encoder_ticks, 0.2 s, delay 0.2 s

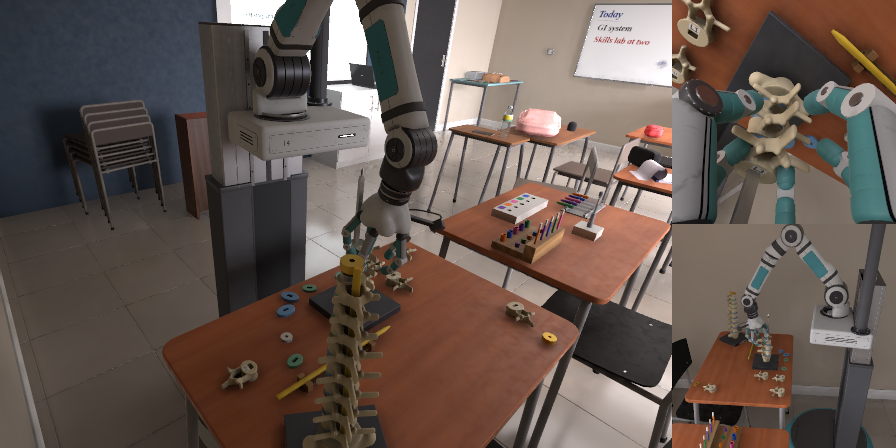R joints 0 35 117 -2 41 103, 459 -7 155, -24 -3 -97, -18 -98 7, 64, tips 0 -41 146, 38 -12 146, 23 32 146, -22 33 146, -37 -14 146. Torso joints 764. Base. Camera 978 -493 574, -72 54 -44, 58 81 5
2049,2443,3384,2021,2519,3215,64,0,-41,146,38,-12,146,23,32,146,-22,33,146,-37,-14,146,764,0,0,2048

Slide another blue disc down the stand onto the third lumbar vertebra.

2047,2451,3370,2022,2526,3215,71,0,-43,147,41,-13,147,25,34,147,-27,36,147,-41,-14,146,764,0,0,2048
